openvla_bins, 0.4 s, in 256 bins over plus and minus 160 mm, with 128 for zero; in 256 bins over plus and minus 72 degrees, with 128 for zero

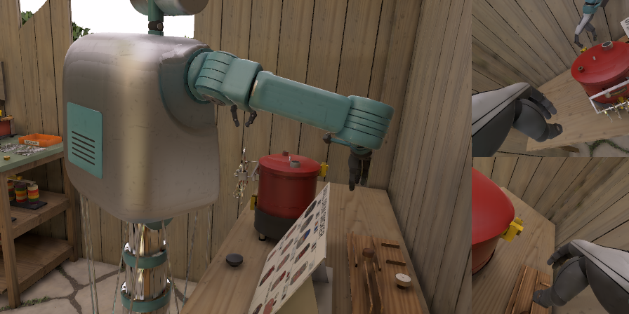R 364 79 1148, -5 96 27, 55 -20 81, 57, tips 15 11 124, 21 83 125, 4 83 125. L 25 -124 1384, -3 96 27, -99 0 -13, 21, tips 15 -29 125, 21 -64 125, 4 -65 125. Base. Camera 1401, 6 -96 -27

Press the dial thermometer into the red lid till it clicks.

164 183 91 128 134 130 152 128 128 128 128 128 128 128 128 128 128 128 128 128 128 128 56 128 128 128 128 128 128 128 128 128 128 128 128
